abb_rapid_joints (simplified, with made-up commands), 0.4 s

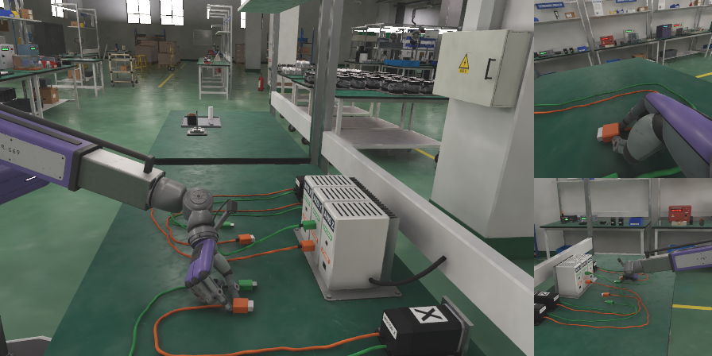R joints -6 75 145 -59 -59 147, 780 -69 14, 70 -13 -71, -17 -98 0, 0, tips 15 34 121, 15 65 123, 6 33 78, -8 29 70, -17 31 61. Torso joints 611. Base. Camera 996 -693 499, -23 92 -32, 97 25 4
MoveAbsJ [-6.3,74.7,144.7,-59.0,-59.4,147.1], v10, fine, tool0;
g_MoveTo 0.5;
Set_thumb [15.3,33.6,121.4];
Set_index [15.4,65.1,122.6];
Set_middle [6.4,33.1,77.7];
Set_ring [-7.8,29.0,69.8];
Set_little [-16.9,30.9,61.5];
Set_torso [611.1];
Set_base [0.0,0.0,0.0];

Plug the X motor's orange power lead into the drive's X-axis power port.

MoveAbsJ [-8.3,78.7,130.6,-57.1,-62.9,144.0], v150, fine, tool0;
g_MoveTo 0.4;
Set_thumb [15.2,38.0,120.3];
Set_index [15.4,61.2,121.6];
Set_middle [6.3,33.0,77.3];
Set_ring [-8.0,28.8,68.9];
Set_little [-16.9,31.4,62.3];
Set_base [-0.1,0.0,0.0];
